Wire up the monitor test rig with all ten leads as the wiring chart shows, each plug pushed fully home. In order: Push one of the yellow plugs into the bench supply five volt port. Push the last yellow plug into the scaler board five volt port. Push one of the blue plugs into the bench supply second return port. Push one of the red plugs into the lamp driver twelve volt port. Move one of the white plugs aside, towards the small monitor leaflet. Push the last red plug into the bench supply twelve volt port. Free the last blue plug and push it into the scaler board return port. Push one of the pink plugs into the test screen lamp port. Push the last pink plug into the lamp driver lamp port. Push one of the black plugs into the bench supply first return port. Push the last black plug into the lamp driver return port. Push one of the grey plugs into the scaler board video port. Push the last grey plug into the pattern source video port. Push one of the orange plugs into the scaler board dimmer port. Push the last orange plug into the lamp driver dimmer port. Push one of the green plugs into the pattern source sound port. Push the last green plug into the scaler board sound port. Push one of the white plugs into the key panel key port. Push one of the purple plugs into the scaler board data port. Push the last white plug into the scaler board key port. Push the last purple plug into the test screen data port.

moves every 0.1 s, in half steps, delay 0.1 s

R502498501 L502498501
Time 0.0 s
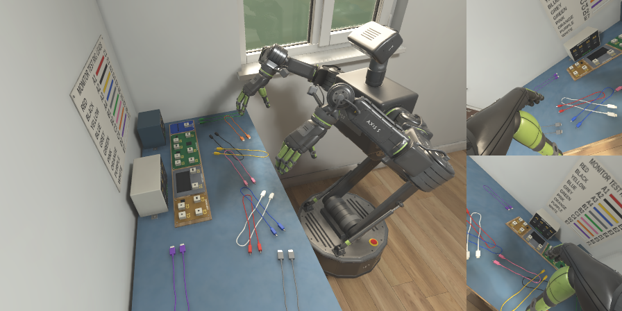C540 R509651501500600500405500468096t515488623i521606624m504606625r487607622l472604602e532632581 L536644409501600500594499533096t515512623i521394624m504394625r487393622l472396602e615635383

R502494501 L502494501
R502482501e500484500 L502482501e500484500
R503466502e499468502 L502466504e500468500
R502454504e500456500 L502452504e500456500
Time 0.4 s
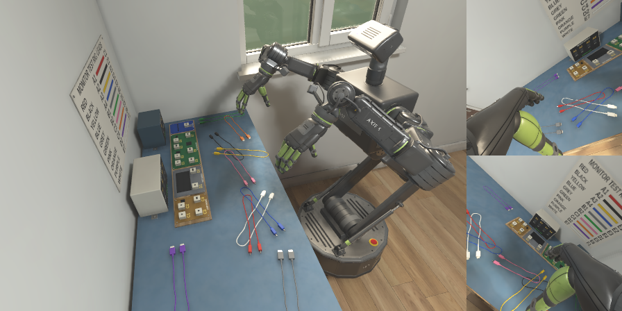C540 R509647501500600500405500468096t515488623i521606624m504606625r487607622l472604602e532628580 L536641409501600500595499533096t515512623i521394624m504394625r487393622l472396602e615632384

R500446503e501454498 L502446501e496452502
R500446503e500454497 L502446501e496454502
R502452501e500456497 L502450501e497456500
R502456501e500456500 L502454501e500456500
